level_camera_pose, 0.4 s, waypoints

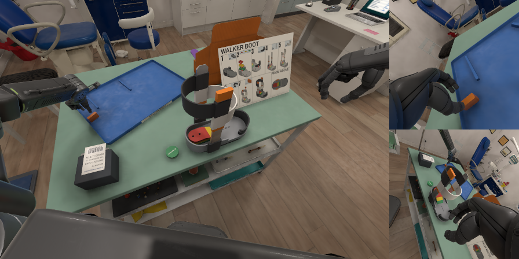R 315 236 264, 9 99 -4, -80 10 59, 23, tips 12 21 104, 20 57 105, 5 57 105, -8 34 56, -18 32 50. L -505 532 501, 0 100 0, 87 1 -49, 28, tips 13 -19 105, 20 -59 105, 5 -59 105, -9 -34 55, -18 -33 50. Base. Head 8 54. Camera 605, 0 81 59, 100 0 0
R579559316509599496420510559023t500500500i500500500m500500500r500500500l500500500 L374633375500600500587501451028t500500500i500500500m500500500r500500500l500500500 B500500500 E500500

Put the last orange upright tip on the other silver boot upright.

Ri500500499 L374645375500600500587500450028t499499500l500500499
